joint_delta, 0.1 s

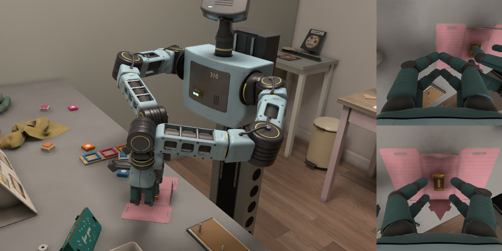R joints 97 -8 -105 71 -77 78 33, 438 109 49, -1 0 -100, -73 -68 1, 40, tips 19 -28 131, 19 28 131, -19 28 131, -19 -28 131. L joints 78 39 -74 80 -91 97 -97, 526 191 77, -12 -12 -99, -72 -67 17, 0, tips 19 6 130, 19 -7 131, -19 -4 131, -19 9 131. Torso joints 617. Base. Camera 1001 858 685, -62 -66 -42, -75 66 5

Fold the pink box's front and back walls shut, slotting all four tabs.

R500503500505500499502500t500500500i500499500m500500500r500500500 L500500500500500500500501t500499500i500503498m500503498r500497498 B500500500
